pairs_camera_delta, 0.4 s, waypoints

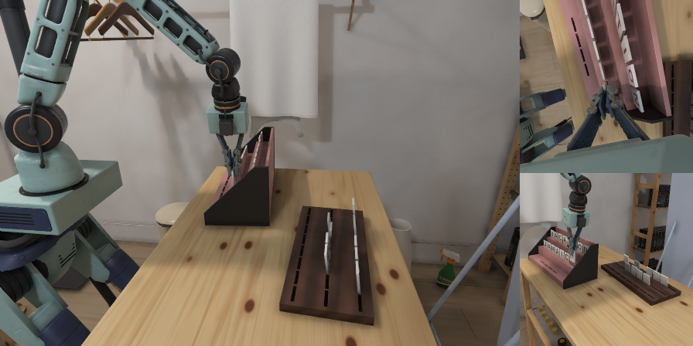R -73 -13 903, 3 82 57, 100 1 -7, 4. Base. Camera 482, -3 -92 -38

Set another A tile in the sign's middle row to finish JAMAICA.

position x=+0 y=+9 z=+4 rotation rx=+0.1 ry=+0.1 rz=-0.2 grip=-4
